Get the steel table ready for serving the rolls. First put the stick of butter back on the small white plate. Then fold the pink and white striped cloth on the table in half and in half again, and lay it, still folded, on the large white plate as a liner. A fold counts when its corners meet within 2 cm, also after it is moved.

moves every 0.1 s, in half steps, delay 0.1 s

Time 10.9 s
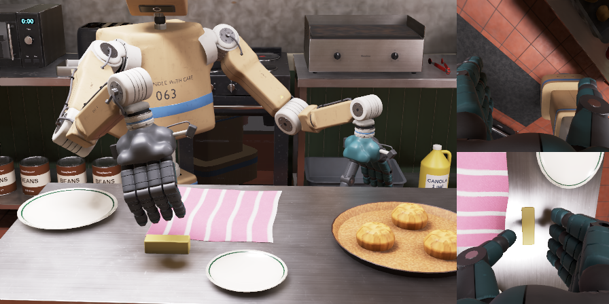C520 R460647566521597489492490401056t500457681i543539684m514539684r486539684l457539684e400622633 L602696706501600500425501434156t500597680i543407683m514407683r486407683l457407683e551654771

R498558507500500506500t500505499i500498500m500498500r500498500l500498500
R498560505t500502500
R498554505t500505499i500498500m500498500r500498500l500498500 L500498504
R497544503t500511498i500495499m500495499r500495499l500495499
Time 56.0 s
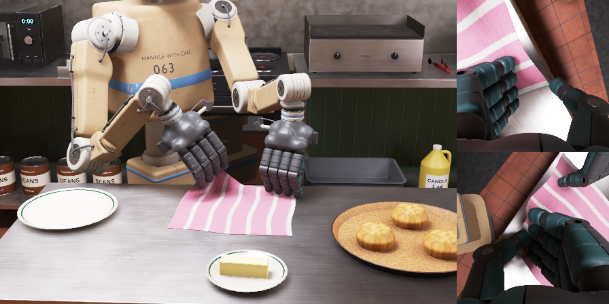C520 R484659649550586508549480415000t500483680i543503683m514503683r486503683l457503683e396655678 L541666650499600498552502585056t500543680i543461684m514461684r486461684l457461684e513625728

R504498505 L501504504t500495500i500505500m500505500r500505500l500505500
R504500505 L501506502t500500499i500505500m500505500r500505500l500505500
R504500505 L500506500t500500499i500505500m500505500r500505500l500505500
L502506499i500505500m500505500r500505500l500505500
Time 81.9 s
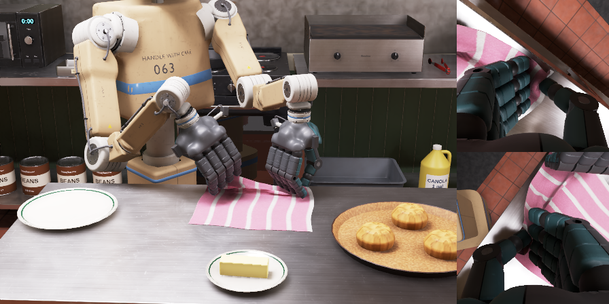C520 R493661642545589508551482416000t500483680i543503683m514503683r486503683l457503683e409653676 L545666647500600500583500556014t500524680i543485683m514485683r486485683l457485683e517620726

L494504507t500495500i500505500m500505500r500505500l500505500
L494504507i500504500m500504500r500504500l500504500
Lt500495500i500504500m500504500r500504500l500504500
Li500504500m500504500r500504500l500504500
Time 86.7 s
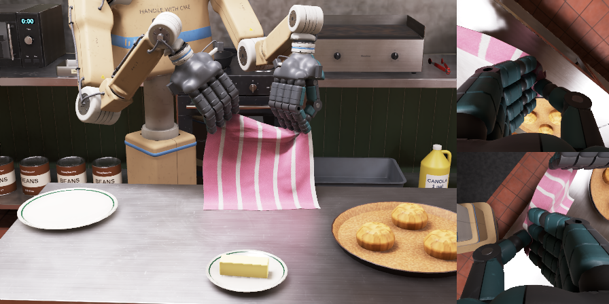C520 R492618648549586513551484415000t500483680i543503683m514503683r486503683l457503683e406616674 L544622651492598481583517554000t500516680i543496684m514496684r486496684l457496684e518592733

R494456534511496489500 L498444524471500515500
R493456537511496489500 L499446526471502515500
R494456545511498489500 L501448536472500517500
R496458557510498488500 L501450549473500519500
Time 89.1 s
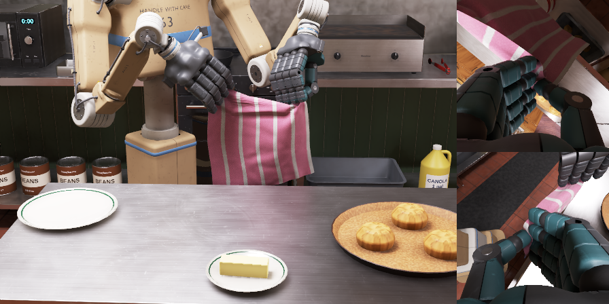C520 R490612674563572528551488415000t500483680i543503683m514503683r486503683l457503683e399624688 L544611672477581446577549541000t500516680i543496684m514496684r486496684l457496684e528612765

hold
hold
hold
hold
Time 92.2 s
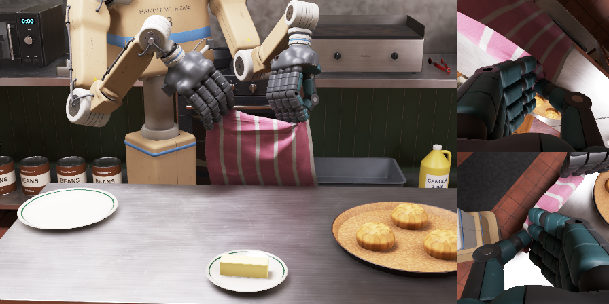C520 R489619653553583517551484415000t500483680i543503683m514503683r486503683l457503683e399618677 L542618650492593463582527550000t500516680i543496684m514496684r486496684l457496684e515603742

R497514437483504513500 L492512433512498491500
R497520435484504515500 L492518434507498495500
R495524436486504514500 L492526439501500497500
R496528439487504516500 L493530443497500497500
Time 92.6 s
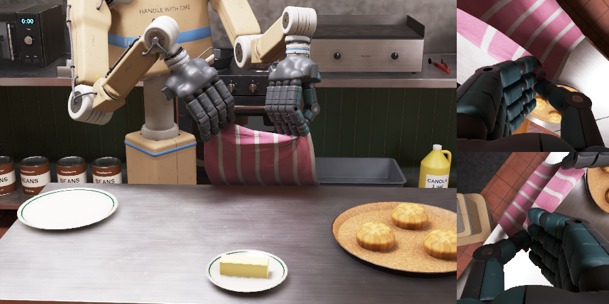C520 R488623637545589506551480416000t500483680i543503683m514503683r486503683l457503683e402614671 L541622634497596471583519553000t500516680i543496684m514496684r486496684l457496684e515590730

R499534441489502517500 L492536445489500500500
R500538444492502518500 L492538450482500503500
R498540445494502519500 L493542453475500503500
R498542449494502519500 L494542457470500505500
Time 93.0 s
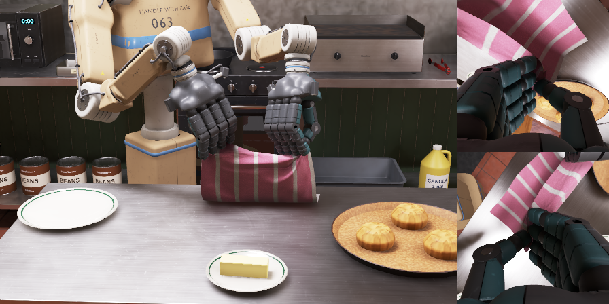C520 R488631623533595500552482417000t500483680i543503683m514503683r486503683l457503683e408612668 L540631620496593464583523551000t500516680i543496684m514496684r486496684l457496684e515582725

R499536458496500517500 L494538466472502504500
R499528470499500513500 L493526477475502503500
R499514485498502507500 L493512492484500502500
L494496502
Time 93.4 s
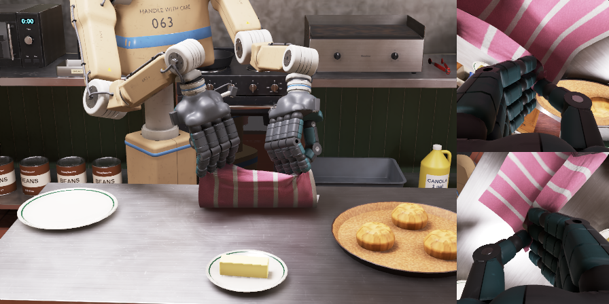C520 R487639614521598500554488417000t500483680i543503683m514503683r486503683l457503683e414609665 L540639611493586449582534546000t500516680i543496684m514496684r486496684l457496684e515585727

R498498505
R498498505498500501500
hold
hold
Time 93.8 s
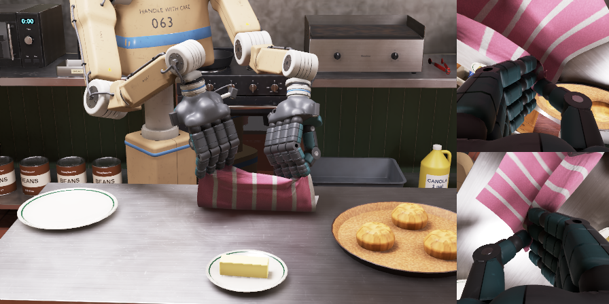C520 R487639614521598498554487417000t500483680i543503683m514503683r486503683l457503683e414609665 L540641612493586449582534547000t500516680i543496684m514496684r486496684l457496684e514587728

R501498504
hold
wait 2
L496474500
L496472500
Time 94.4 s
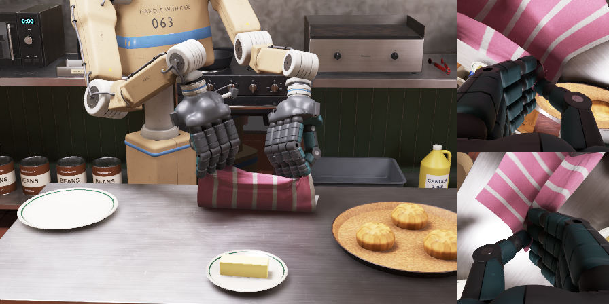C520 R487639613521598498554487417000t500483680i543503683m514503683r486503683l457503683e415609665 L540641612493586449582534546000t500516680i543496684m514496684r486496684l457496684e514587728

hold
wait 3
L496472500
hold
hold
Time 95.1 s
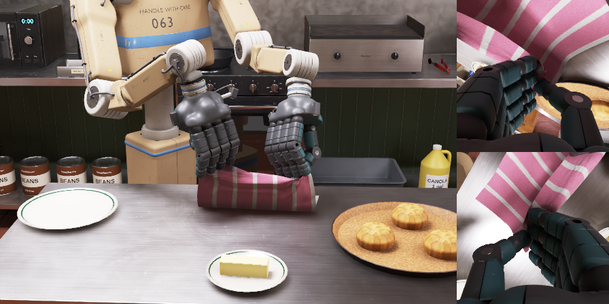C520 R487639613521598498554487417000t500483680i543503683m514503683r486503683l457503683e415609665 L540641612493586449582534546000t500516680i543496684m514496684r486496684l457496684e515586727

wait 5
L495472498
hold
L494472500492502497500
hold
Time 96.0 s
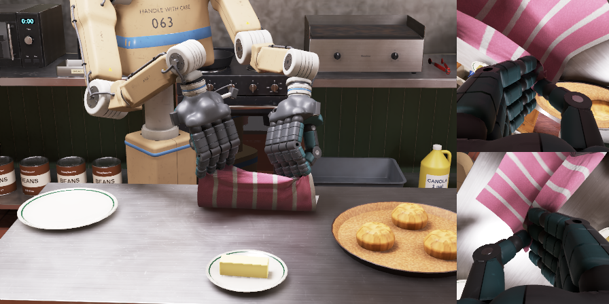C520 R487639613521598498554487417000t500483680i543503683m514503683r486503683l457503683e415609665 L540641611493586449582534546000t500516680i543496684m514496684r486496684l457496684e515586727

L494474500
hold
hold
hold
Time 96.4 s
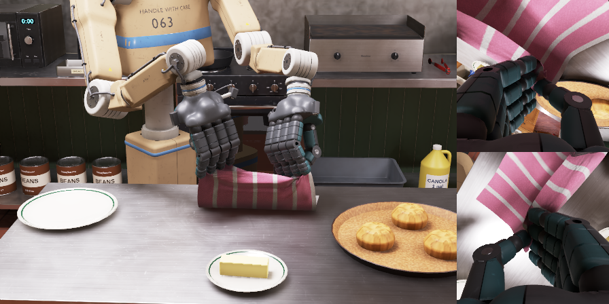C520 R487639613521598498554487417000t500483680i543503683m514503683r486503683l457503683e415609665 L540640611493585448582534546000t500516680i543496684m514496684r486496684l457496684e514587728

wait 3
R499482515502500495500 L497462514500502500500
R498462529504500488500 L496444529506502500500
R497444542506500483500 L496426540511502500500
R498432550509498479500 L496410546513504501500
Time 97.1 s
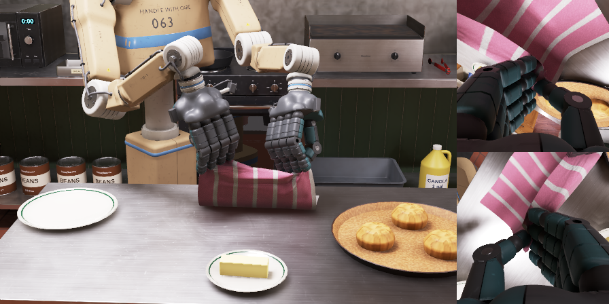C520 R487635616525597500553486417000t500483680i543503683m514503683r486503683l457503683e412609665 L540638615493588452582533548000t500516680i543496684m514496684r486496684l457496684e515587728

R498426556510498477500 L500396551511504502500
R500424562510498477500 L502394555506504504500
R499422566511498479500 L502400561498504507500
R501424570510498481500 L505412569493504511500
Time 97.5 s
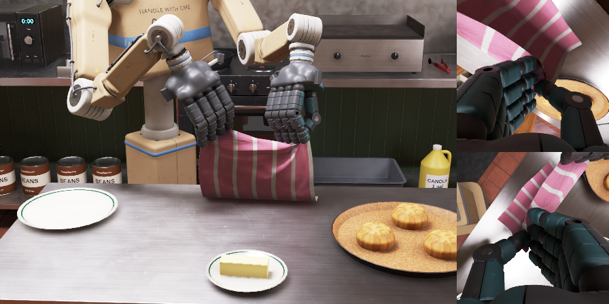C520 R487620628540591506551482416000t500483680i543503683m514503683r486503683l457503683e403608662 L540620627490592461581530550000t500516680i543496684m514496684r486496684l457496684e518587729

R502426574511498483500 L505424575490504514500
R501428577511498485500 L504430578487502518500
R501430577511496485500 L504430578486504518500
R501430577510496488500 L504432580487504516500
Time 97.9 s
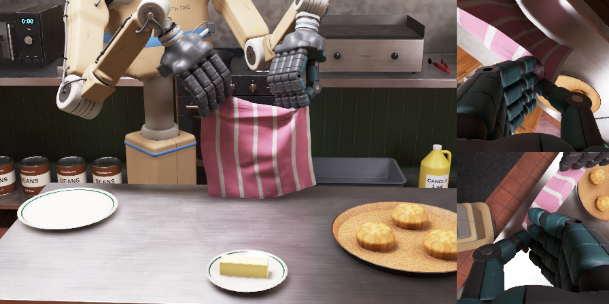C520 R487604643552585512550482415000t500483680i543503683m514503683r486503683l457503683e398605659 L541603642481587454579542546000t500516680i543496684m514496684r486496684l457496684e525593737

R503432580511496489500 L503434580489504515500
R503436580514496491500 L503436580490504514500
R502438578514496491500 L504440578492502514500
R502442574512498491500 L504446573494502513500
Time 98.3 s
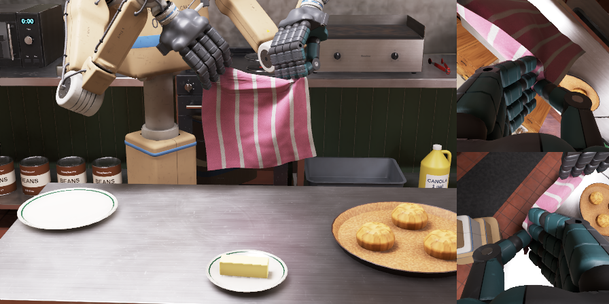C520 R488590660558579519550484415000t500483680i543503683m514503683r486503683l457503683e399602656 L542589659471579446575554539000t500516680i543496684m514496684r486496684l457496684e537596749

R502452561510498492500 L503456559495504510500
R501464547509496495500 L502466546497502508500
R498480524 L499480526498502505500
R498492507
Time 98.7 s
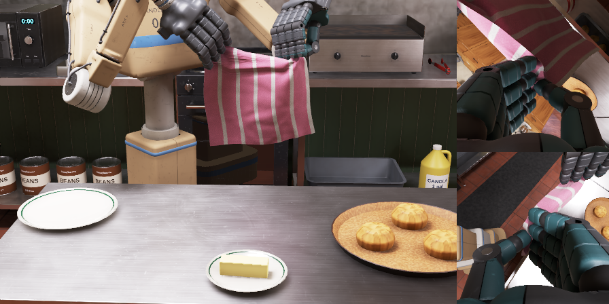C520 R489580673562574525550487415000t500483680i543503683m514503683r486503683l457503683e404600654 L543579671466575443571560536000t500516680i543496684m514496684r486496684l457496684e547594760

hold
hold
R497496503
hold
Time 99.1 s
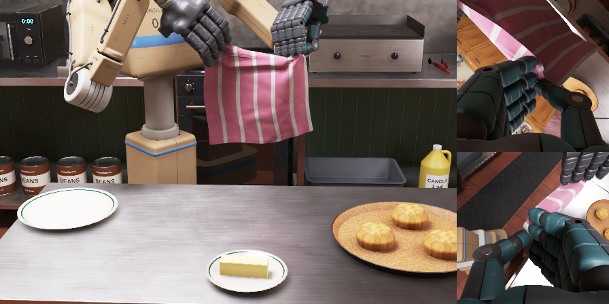C520 R489579674562574527551488415000t500483680i543503683m514503683r486503683l457503683e404599653 L543579672464574443571561535000t500516680i543496684m514496684r486496684l457496684e548593761

hold
hold
R499500503 L500500504
R499508503e518518508 L501508504e500504489
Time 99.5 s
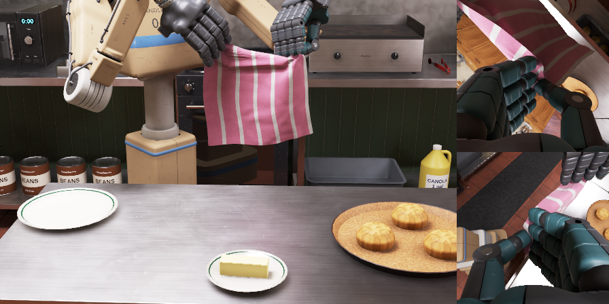C520 R489579674562574527551488415000t500483680i543503683m514503683r486503683l457503683e404599653 L542579672464574443571561535000t500516680i543496684m514496684r486496684l457496684e549593761

R499520503e517530506 L501520504e500516489
R499532503e515540507 L500532504e499528487
R499540503e515550511 L499542503e496536489
R499548503e515556516 L499550503e495542491
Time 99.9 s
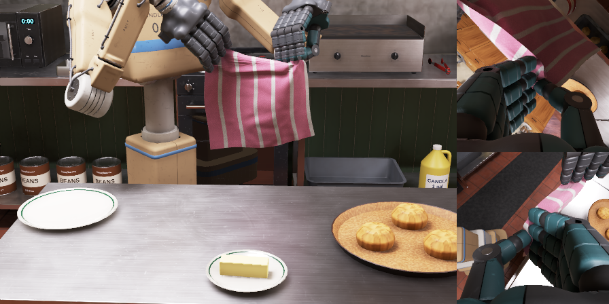C520 R489584674562574527551488415000t500483680i543503683m514503683r486503683l457503683e404605654 L543583672464574443571561535000t500516680i543496684m514496684r486496684l457496684e549598761

R497542503e515552511 L500544504e496538491
R497536503e515544505 L498536505e500534489
R498534501e517544504 L498534505e499532487
R498538501e515546507 L499538503e498534488
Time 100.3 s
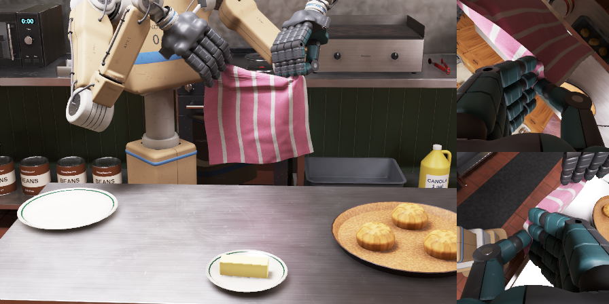C520 R489594674562574527551488415000t500483680i543503683m514503683r486503683l457503683e404615655 L543594672464574443571561535000t500516680i543496684m514496684r486496684l457496684e548608762

R499534503e515544505 L499536503e499532487
R499534503e517544504 L499536503e500532489
R499534503e517544504 L500536504e500532489
R497536503e515544505 L500536504e500532489
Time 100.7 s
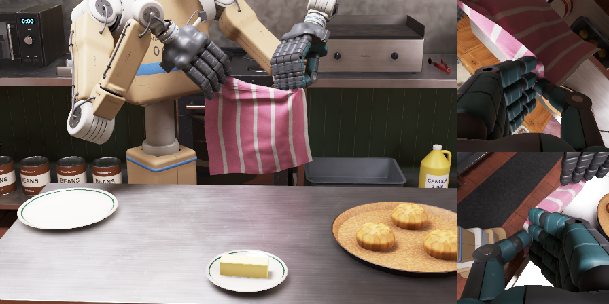C520 R489603674562574527551488415000t500483680i543503683m514503683r486503683l457503683e404623655 L543603672464574443571561535000t500516680i543496684m514496684r486496684l457496684e548617761

R497536503e515544505 L500536504e500534489
R499536503e515544505 L499536503e500534489
R499534503e516544503 L499536503e500534489
R498532501e515542501 L499534503e502532489
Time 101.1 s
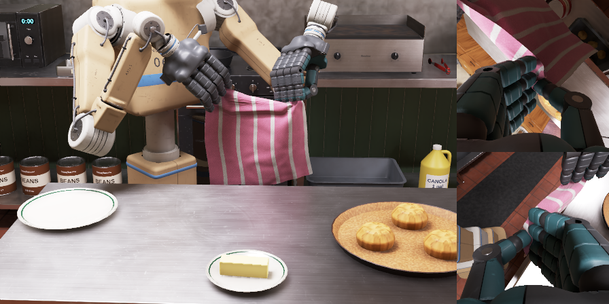C520 R489612674562574527551488415000t500483680i543503683m514503683r486503683l457503683e404632655 L543611672464574443571561535000t500516680i543496684m514496684r486496684l457496684e548625761

R498528501e514536497 L500528504e504528488
R497516503e516526496 L500516504e506518487
R497504503e517516500 Le504506488
hold
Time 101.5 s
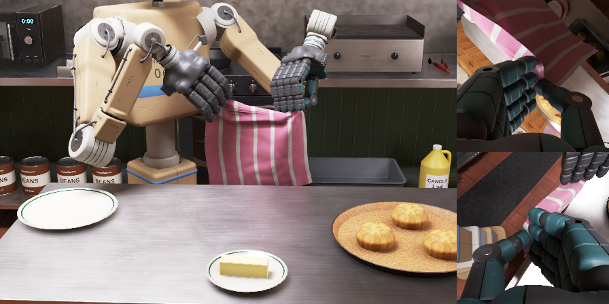C520 R489618674562574527551488415000t500483680i543503683m514503683r486503683l457503683e404638653 L543618672464574443571561535000t500516680i543496684m514496684r486496684l457496684e549632761

hold
hold
hold
hold
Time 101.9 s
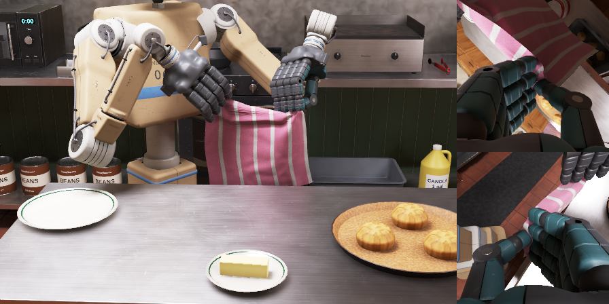C520 R489618674562574527551488415000t500483680i543503683m514503683r486503683l457503683e404638652 L543618672464574443571561535000t500516680i543496684m514496684r486496684l457496684e550632761

hold
hold
R498496484496502501500 L498500488499500498500
R496498461493502503500 L496502472501498497500
R495498442491502505500 L494502455502498495500
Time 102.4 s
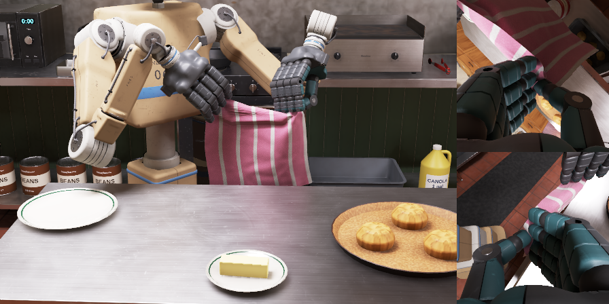C520 R489618673562575525551487415000t500483680i543503683m514503683r486503683l457503683e404638651 L543618671465574443571561535000t500516680i543496684m514496684r486496684l457496684e549633760

R495498436489504506500 L494500449502498495500
R494498434489504506500 L493502447502498495500
R494500434489504506500 L494504449502498493500
R494504434489504506500 L494506451503500492500
